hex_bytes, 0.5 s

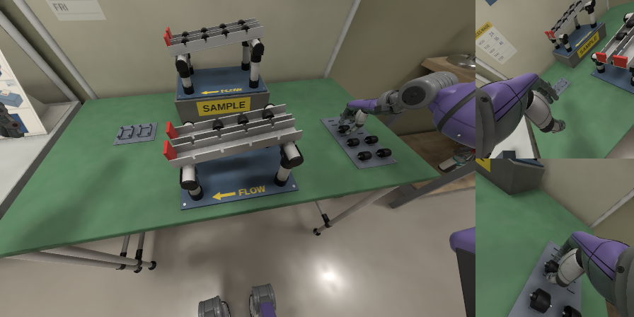R 386 383 434, 0 100 0, -19 0 98, 12, tips 15 28 124, 15 66 125, 7 44 68, -10 40 60. L -385 180 167, 0 100 0, -10 0 -100, 46, tips 15 -16 124, 24 -77 125, 7 -77 126, -10 -40 66. Base. Head -11 52. Camera 1277, 0 79 61, 100 0 0

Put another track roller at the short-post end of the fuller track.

BDD7B84417EF80750FFFF80080080080080080080180E7D480080D7EB80080080080080080085A800800800800800800800800800800800800800800800800800
